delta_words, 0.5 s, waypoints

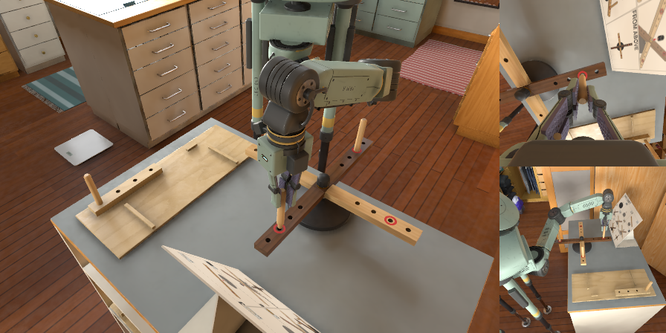R 52 499 460, 0 100 0, -85 0 -53, 13. Base. Camera 685, -2 67 74, 100 2 0

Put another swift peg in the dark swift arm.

R left 1 down 7 close 5 B500500500
